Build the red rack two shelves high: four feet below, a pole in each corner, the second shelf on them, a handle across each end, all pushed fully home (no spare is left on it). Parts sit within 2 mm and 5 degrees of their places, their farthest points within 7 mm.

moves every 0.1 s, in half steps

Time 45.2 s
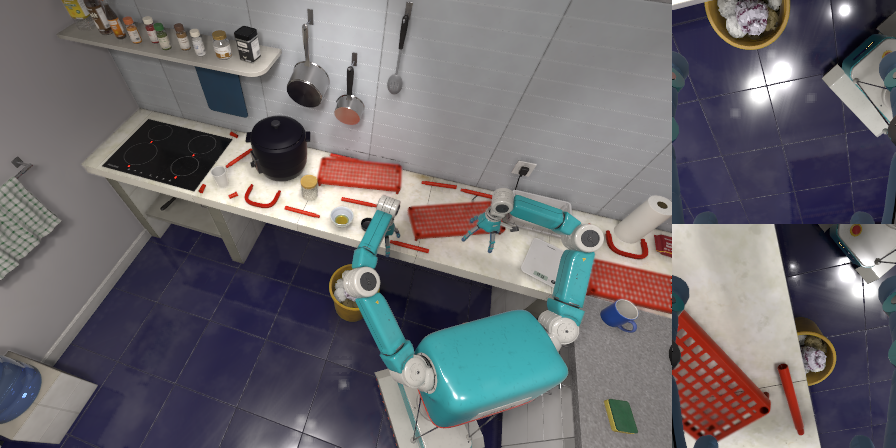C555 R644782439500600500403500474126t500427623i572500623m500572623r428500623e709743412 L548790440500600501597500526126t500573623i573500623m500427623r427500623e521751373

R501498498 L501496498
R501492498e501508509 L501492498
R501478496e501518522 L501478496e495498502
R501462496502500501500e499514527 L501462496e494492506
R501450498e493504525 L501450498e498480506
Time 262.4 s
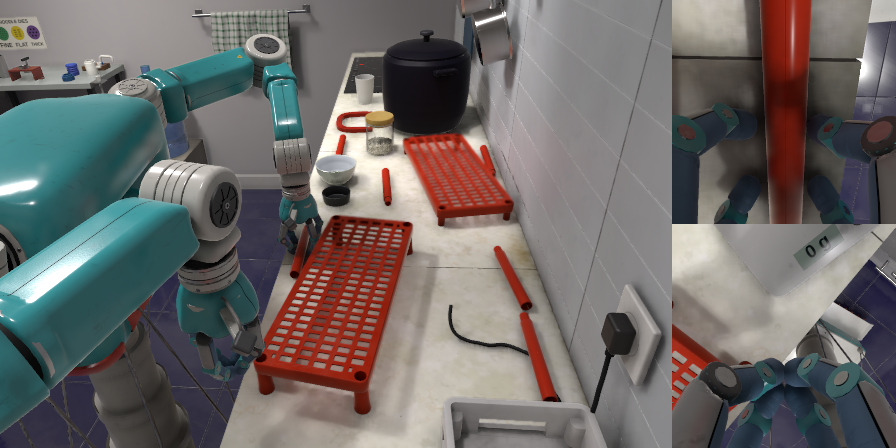C531 R463606349501600501404500527004t500491624i509500623m500509624r491500624e429556284 L473654478502600499423501437043t500527623i529500623m500471623r470500623e454569542

Lt500495500i495500500m500505500r505500500
Lt500495500i495500500m500505500r505500500
Lt500495500i495500500m500506500r505500500
Lt500499500i499500500m500506500r506500500
Lt500500499m500501499r506500499
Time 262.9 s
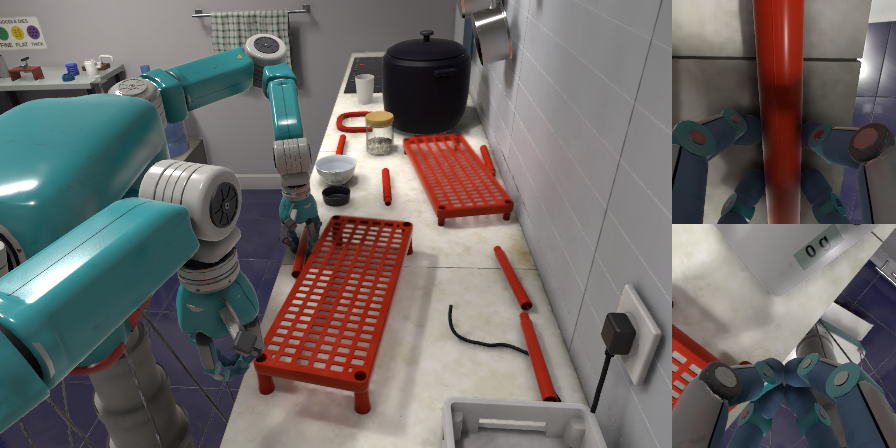C531 R463606349501600501404501527004t500491624i509500623m500509624r491500624e429556284 L473654478502600499423501437031t500521624i525500624m500477624r478500624e454569542

Lt500496499i496500499m500505499r503500499
Lt500483492i478500489m500521489r519500490
L498490499t500473484i464500477m500536477r532500478
L498480499t500469479i459500469m500541468r539500470
L499462497497500501500r537500471
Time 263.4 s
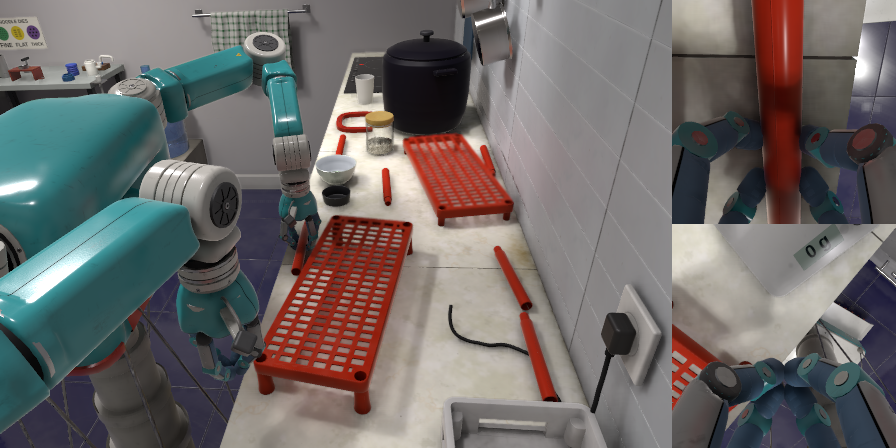C531 R463606349501600501404500527004t500491624i509500623m500509624r491500624e429556284 L473651478502600499423501437025t500518623i521500622m500480622r481500622e454568542

L500446493495500501500t500471480i461500471m500539470r536500472e488466509
L497436482488500500500e484464511
L497432470481500500500e481470512
L497434461474498501500e478474513
L495436453468498500500e477482515
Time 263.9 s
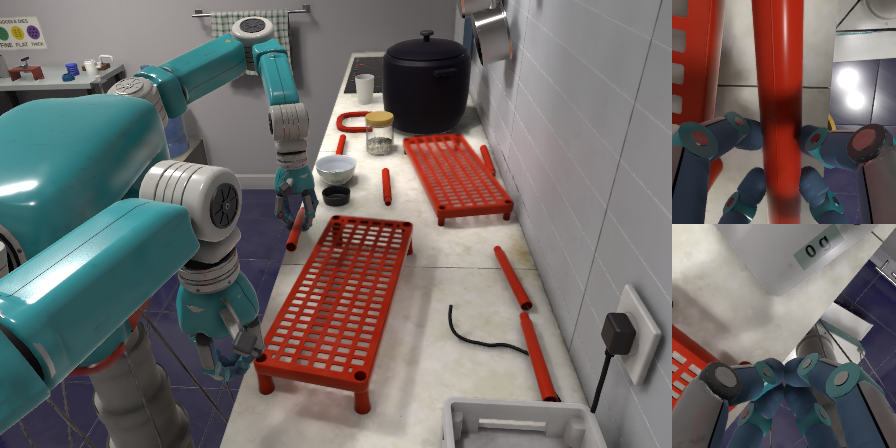C531 R463606349501600501404500527004t500491624i509500623m500509624r491500624e429556284 L472634471501598482423490437025t500518623i521500622m500480622r482500622e449560545

L494438448465498500500
L494442443463498499500
L493454438462498501500
L492464430464498502500
L492474423464498502500
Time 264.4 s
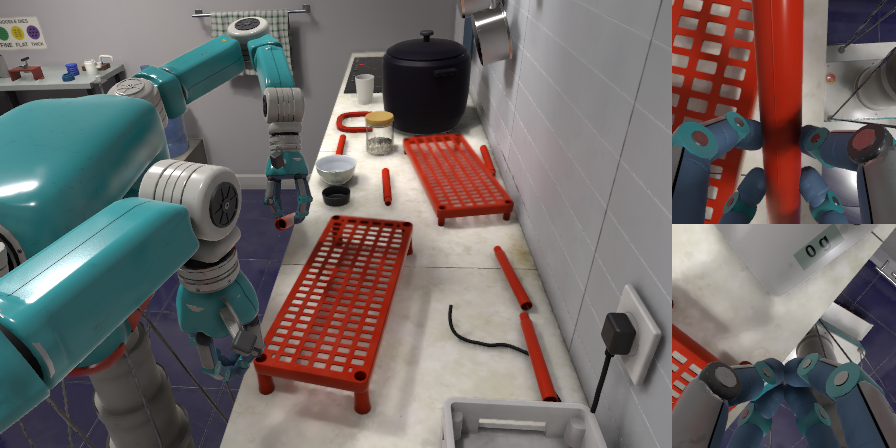C531 R463606349501600501404501527004t500491624i509500623m500509624r491500624e429556284 L470621452501587450424468443025t500518623i521500622m500480622r482500622e447560547

L491482418462498501500
L492486416462500501500
L492488416462500501500e532530473
L491488413462498501500
L488488414464498502500
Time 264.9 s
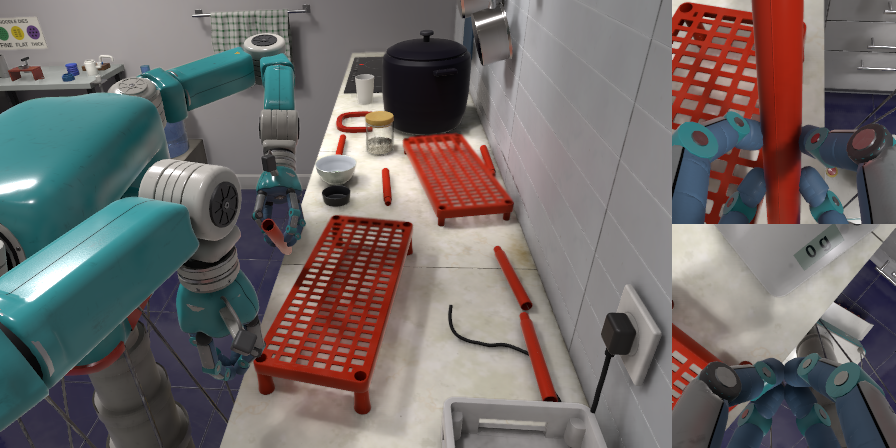C531 R463606349501600501404501527004t500491624i509500623m500509624r491500624e429556284 L468618430500566425425450456025t500518623i521500622m500480622r482500622e455568541

L490490415464498502500
L491490413463500499500
L490488415463500499500
L489486417462500501500
L490484419464500502500
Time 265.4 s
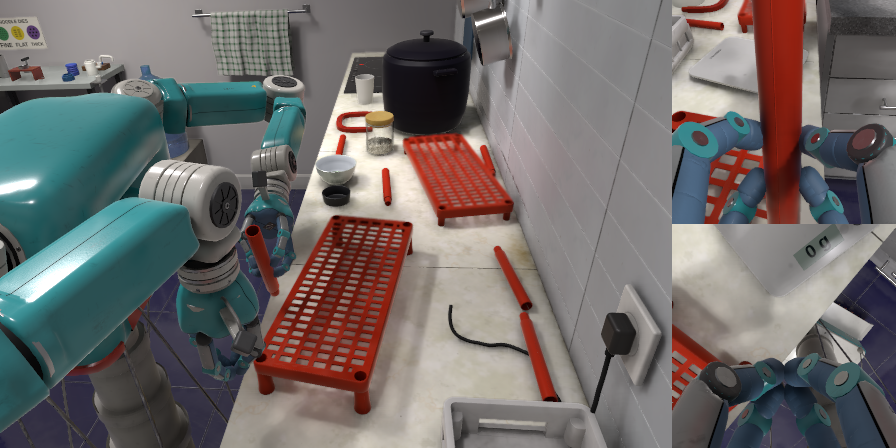C531 R463606349501600501404501527004t500491624i509500623m500509624r491500624e429556284 L465614404499533406426436478025t500518623i521500622m500480622r482500622e463588529

L490480422464500502500
L492480428464500502500
L492486435467500501500
L491500448474498501500
L494514464481498500500
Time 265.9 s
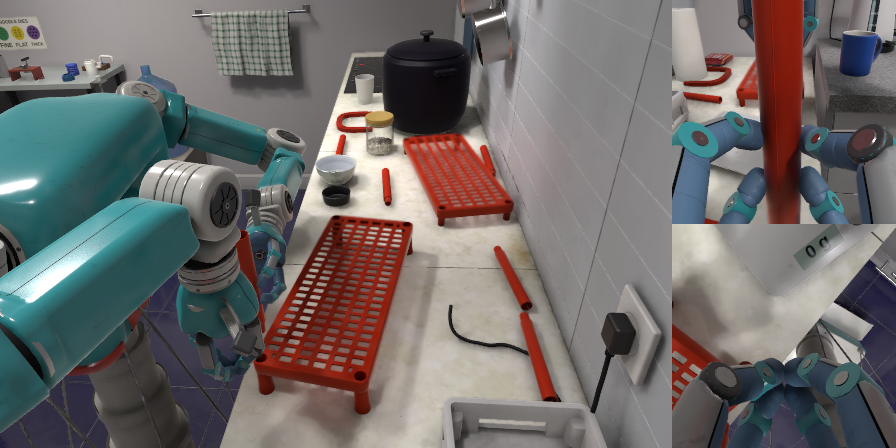C531 R463606349501600501404501527004t500491624i509500623m500509624r491500624e429556284 L463611387499505400428431497025t500518623i521500622m500480622r482500622e461614513

L496518479488500500500
L496518491494500499500
L498512496
L498504499m501539470r536500473
Lm501539470
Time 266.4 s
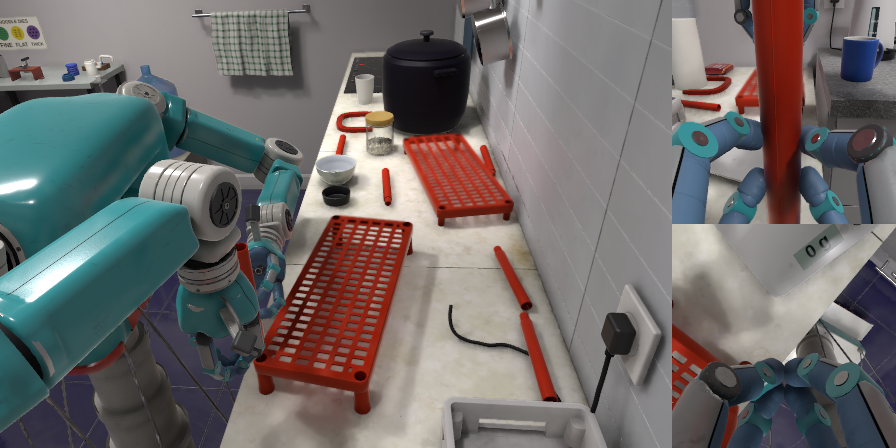C531 R463606349501600501404501527004t500491624i509500623m500509624r491500624e429556284 L463614385499500400428431501025t500518623i521500622m500480622r482500622e459619510

Lm501539470
Lm501539470
L499500502m501539470
L499504502497500501500m501539470
L497510501m502539470
L496516502496500500500m502539470
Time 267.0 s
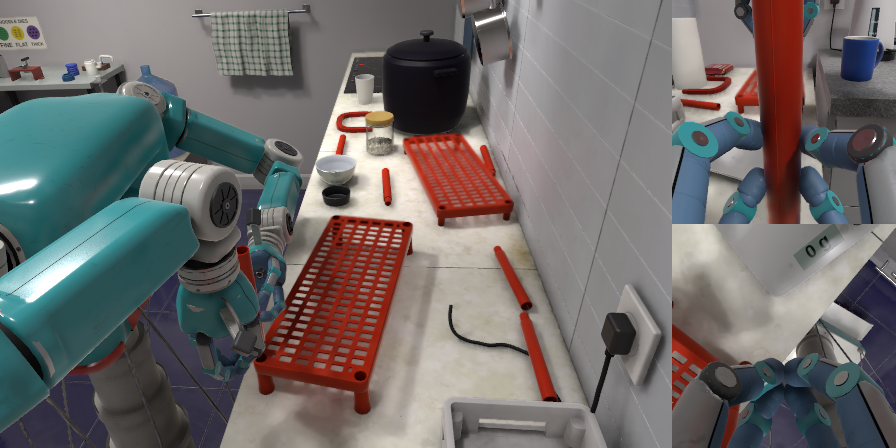C531 R463606349501600501404500527004t500491624i509500623m500509624r491500624e429556284 L463617385499499400428431502025t500518623i521500622m500480622r482500622e458620511

L496514502m502539470
L499510502m502539470
L500504500498500499500m502539470
Lm502539470
L498498499m502539470
Lm502539470
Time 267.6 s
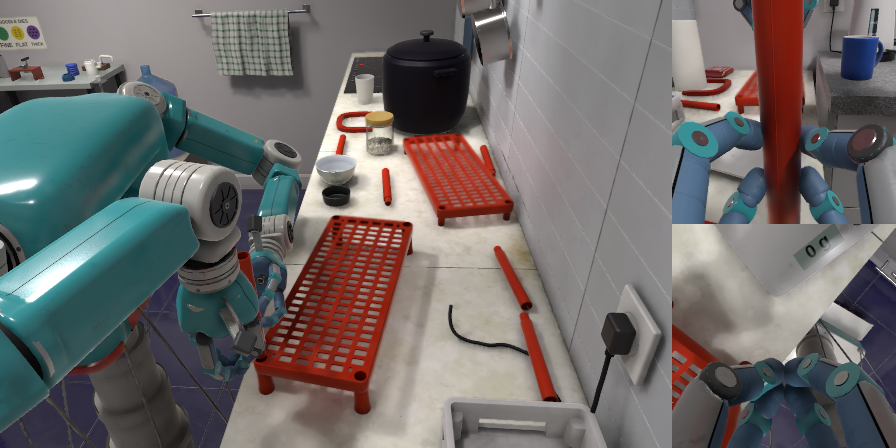C531 R463606349501600501404500527004t500491624i509500623m500509624r491500624e429556284 L463619385499497400427431503025t500518623i521500622m500480622r482500622e458620511

Lm502539470
Lm502539470
Lm502539470
Lm502539470
L498496499m502539470
Lm502539470
Lm502539470
L500498500m502539470
Lm502539470
Lm502539470
L500500500m502539470
L500502500501500498500m502539470
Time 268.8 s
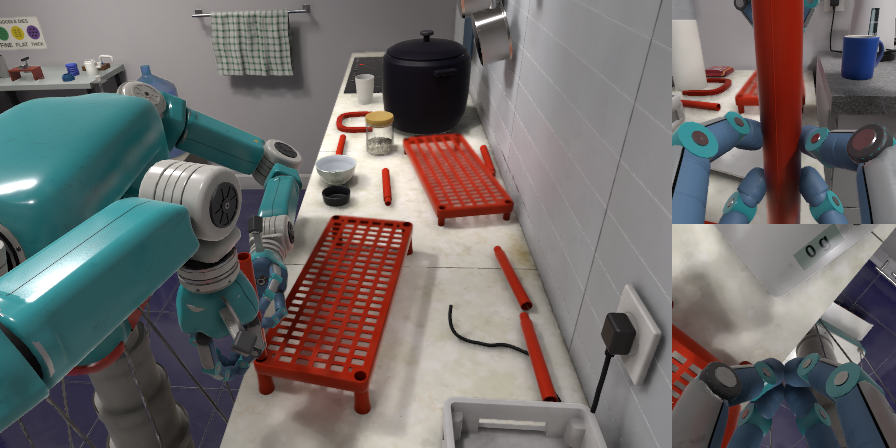C531 R463606349501600501404501527004t500491624i509500623m500509624r491500624e429556284 L463619385499497400427431503025t500518623i521500622m500480622r482500622e458620511

L500504500t501471480m502539470r535501474
L498506499t501471480m502539470
L497506501t501471480m502539470
L497508501t501471480m502539470
L499510502t501471480m502539470
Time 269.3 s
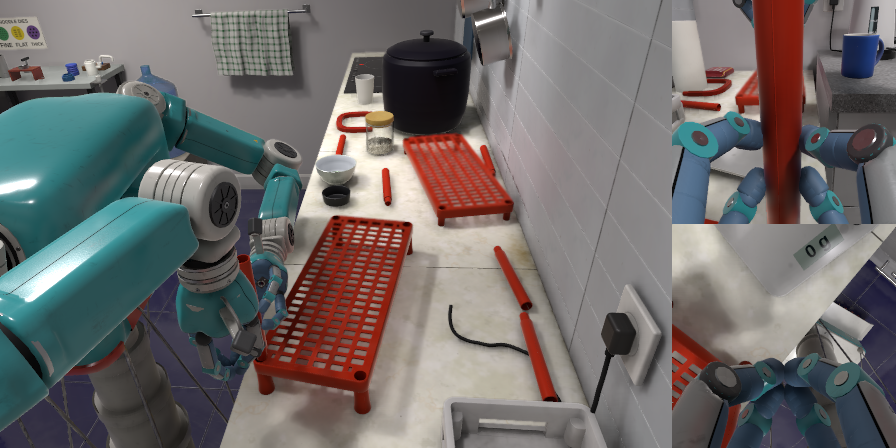C531 R463606349501600501404501527004t500491624i509500623m500509624r491500624e429556284 L463620385499496400427432503025t500518623i521500622m500480622r482500622e458620511

L500512500t501471480m502539470r535501474
L500512500t501471480m502539470r535501474
Lt501471480i461501471m503539470r535501474
Li461501471m503539470r535501474
Lm503539470r535501474
L500510500m503539470r535501474
L500500500m503539470r535501474
L499494502t501471479i461501470m503539470r535501474
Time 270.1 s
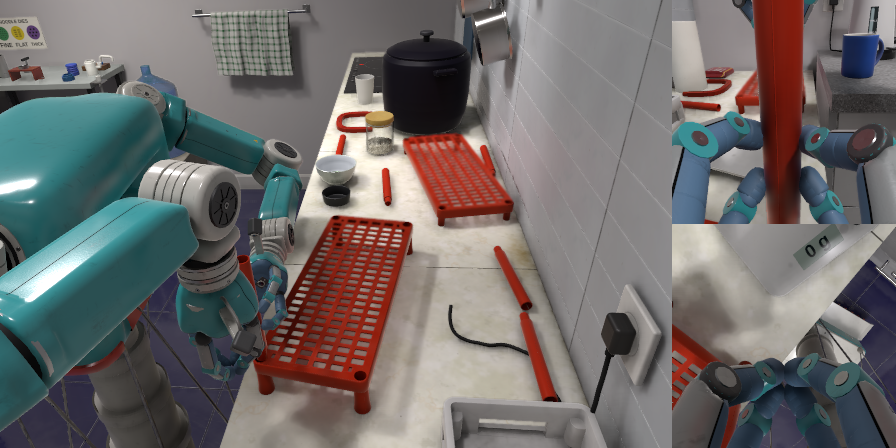C531 R463606349501600501404501527004t500491624i509500623m500509624r491500624e429556284 L463620385499497400427432503025t500518623i521500622m500480622r482500622e458620511

L500490504i461501470m503539470r535501474
Lt501471480i461501471m503539470r535501474
Lt501471480i461501471m503539470r535501474
Lt501471480i461501471m503539470r535501474
L497500501t501471480i461501471m503539470
L497502501t501471480i461501471m503539470
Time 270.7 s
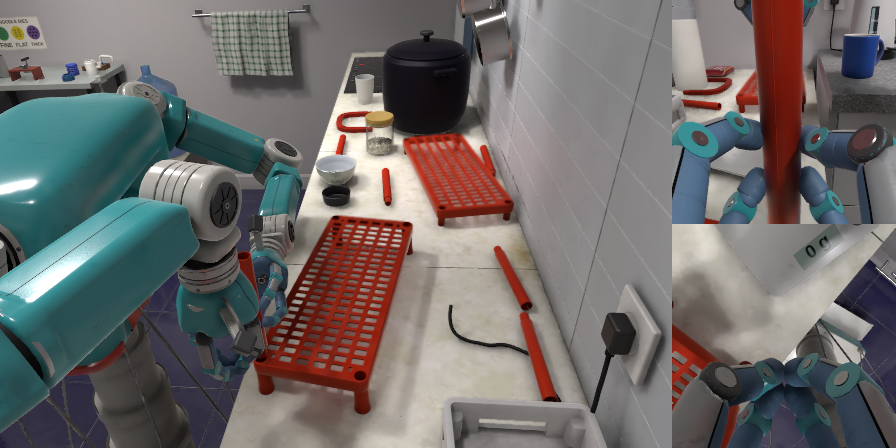C531 R463606349501600501404500527004t500491624i509500623m500509624r491500624e429556284 L463619385499497400427432503024t500517622i521500622m500480622r482500622e458620511

L499504502t501471480i461501471m503539470
L500504500t501471480i461501471m503539470
L498504499t501471480i461501471m503539470r535501475
L498508499t501471480i461501471m503539470r535501475
L499510502t501471480i461501471m503539470r535501475
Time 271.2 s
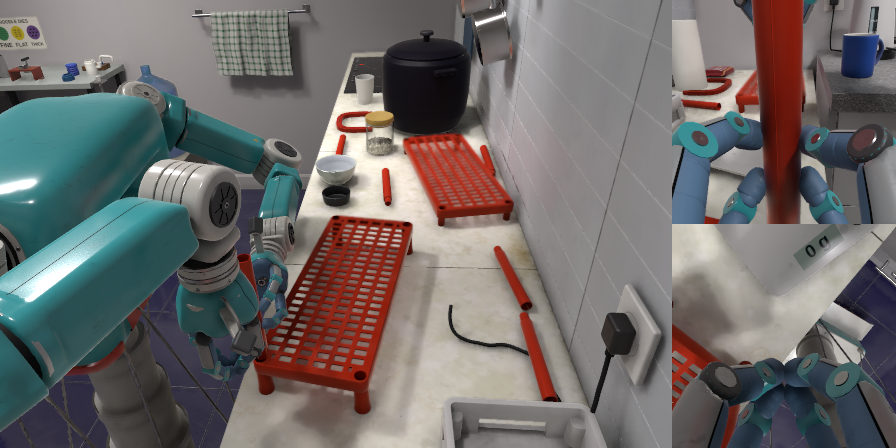C531 R463606349501600501404501527004t500491624i509500623m500509624r491500624e429556284 L463620385499496400427432503024t500518622i521500622m500480622r482500622e458620511

L499512502t501471480i461501470m503539470r535501475
Lt501471480i461501470m503539470r535501475
L500512500t501471480i461501470m503539470r535501475
Lt501471480i461501470m503539470r535501475
Lt501471480i461501470m503539470r534501475
L500510500t501471480i461501470m503539470r534501475
L500500500t501471480i461501470m503539470r534501475
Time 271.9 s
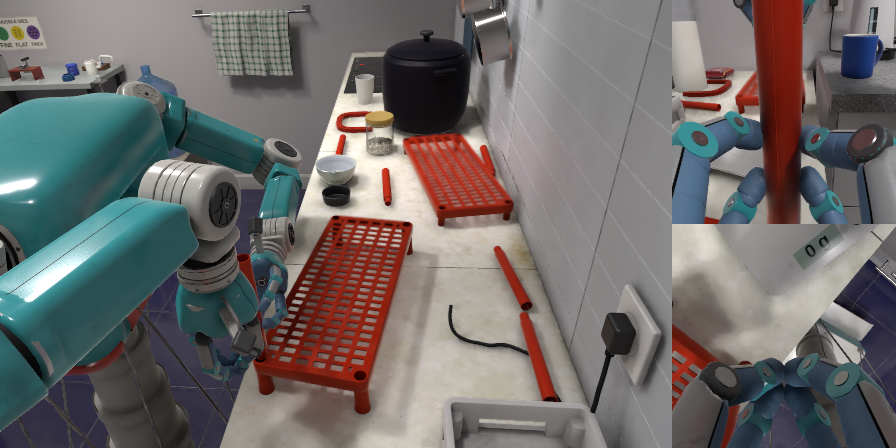C531 R463606349501600501404501527004t500491624i509500623m500509624r491500624e429556284 L463620385499496400427432503024t500518622i521500622m500480622r482500622e458620511

L500494500t501471480i461501470m503539470r534501475
L499490495t501471480i461501471m503539470r534501475
L498490492t501471480i461501471m503539470r534501475
Lt501471480i461501471m503539470r534501475
L498498499t501471480i461501471m503539470r534501475
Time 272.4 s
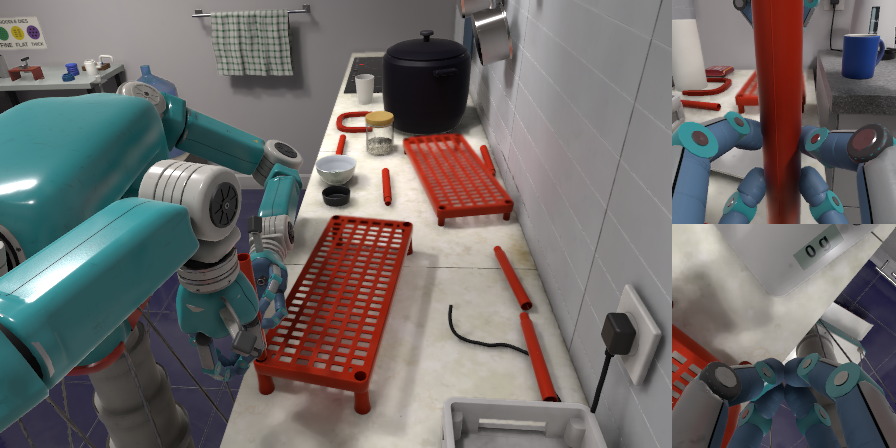C531 R463606349501600501404501527004t500491624i509500623m500509624r491500624e429556284 L463619384499497400427432503024t500517622i521500622m500480622r482500622e458620510

L498500499t501471480i461501471m503539470r534501475
L498502499t501471480i461501471m503539470
L497504501t501471480i461501471m503539470
L499504502t501471480i461501471m503539470
L500506500t501471480i461501471m503539470r534501476
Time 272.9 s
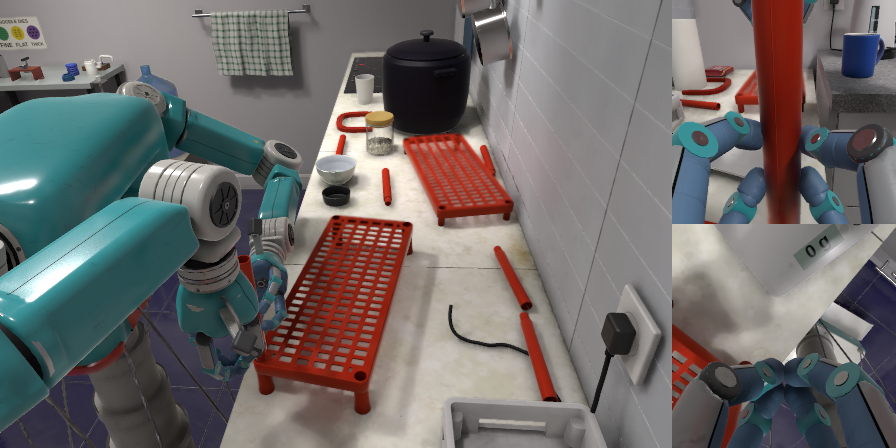C531 R463606349501600501404501527004t500491624i509500623m500509624r491500624e429556284 L463620384499497400427432503024t500517622i521500622m500480622r482500622e458621510

L500508500t501471480i461501471m503539470r534501476
L500510500t501471480i461501471m503539470r534501476
L500512500t501471480i461501470m503539470r534501476
Lt501471480i461501470m503539470r534501476
L500512500t501471480m503539470r534501476
Lt501471480i460501469m503539470r534501476
Lt501471480i460501469m503539470r534501476
L500508500t501471480m503539470r534501476
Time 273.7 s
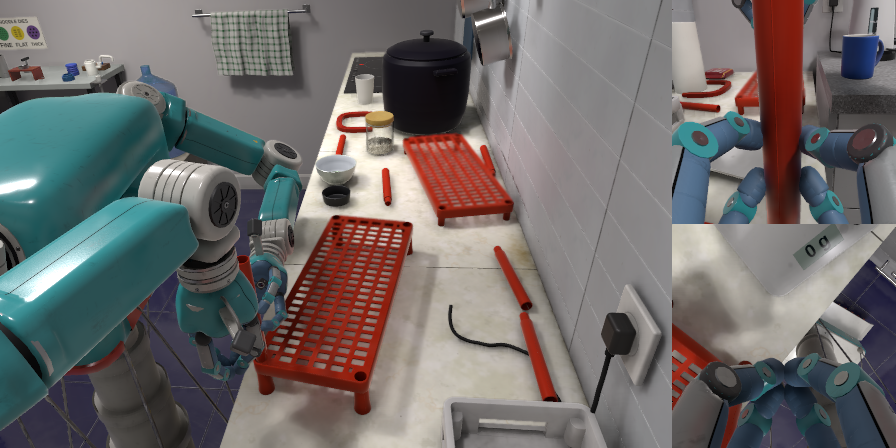C531 R463606349501600501404501527004t500491624i509500623m500509624r491500624e429556284 L463620384499496400427432504024t500518622i521500622m500480622r482500622e458620510

L500494500t501471480i461501470m503539470r534501476
L500480500t501471480i461501471m503539470r534501476
L500466500t501471480i461501471m503539470r534501476
L498464499t501471480i461501471m503539470r534501476
Lt501471480i461501471m504539470r534501476
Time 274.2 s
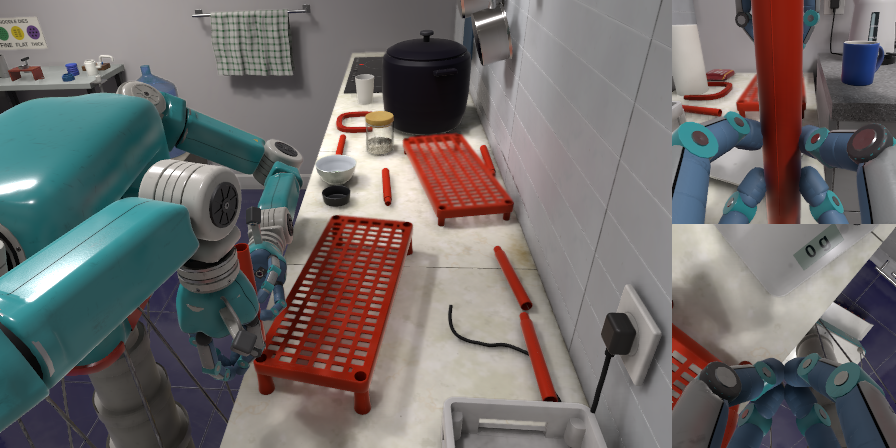C531 R463606349501600501404501527004t500491624i509500623m500509624r491500624e429556284 L463614384499497400427432502024t500517622i521500622m500480622r481500622e458620510

L497492501t501471480i461501471m504539470r534501476
Lt501471480i461501471m504539470r534501476
Lt501471480i461501471m504539470r534501476
Lt501471480i461501471m504539470r534501476
L499502502t501471480i461501471m504539470r534501476
L499508502t501471480i461501471m504539470r534501476
L496516502t501471480i461501471m504539470r534501476
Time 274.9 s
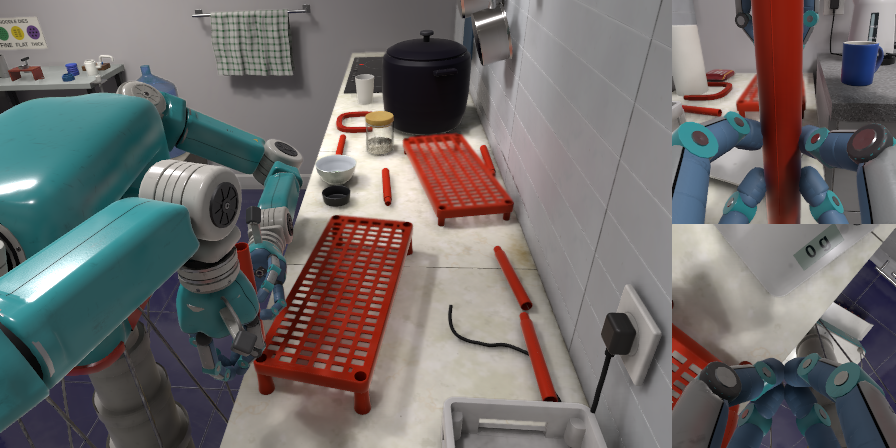C531 R463606349501600501404501527004t500491624i509500623m500509624r491500624e429556284 L463615384499497400427432503024t500517622i521500622m500480622r481500622e458620510

L496518502499500502500t501471480i461501471m504539470r534501476
L498514503t501471480i461501471m504539470r534501476
L499508502t501471480i461501471m504539470r534501476
Lt501471480i461501471m504539470r534501476
Lt501471479i461501470m504539469r534501476
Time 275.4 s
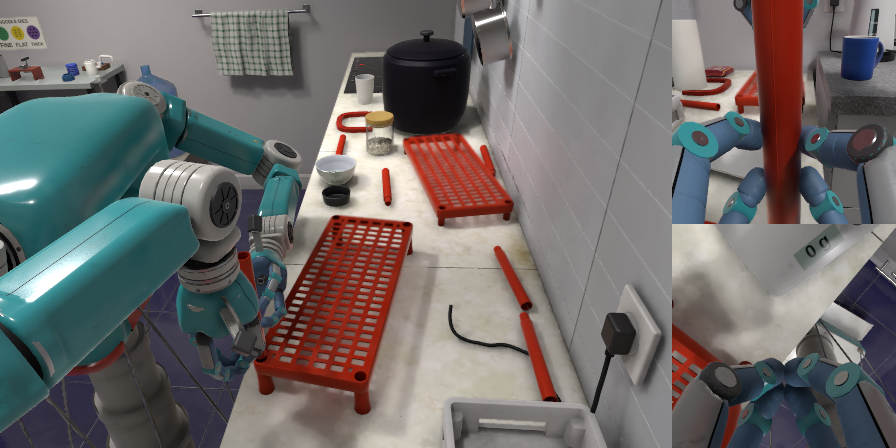C531 R463606349501600501404500527004t500491624i509500623m500509624r491500624e429556284 L463619385499497400428431503024t500517622i521500622m500480622r481500622e458621511

Lt501471479i461501470m504539469r534501476
Lt501471480i461501471m504539470r534501477
Lt501471480i461501471m504539470r534501477
L498498499499500497500t501471480i461501471m504539470r534501476
Lt501471480i461501471m504539470r534501476
Lt501471480i461501471m504539470r534501476
Lt501471480i461501471m504539470r534501476
Lt501471480i461501471m504539470r534501476
Lt501471480i461501471m504539470r534501476
Lt501471480i461501471m504539470r534501476
L500498500t501471480i461501471m504539470r534501476
L502500501502500501500t501471480i461501471m504539470r534501476
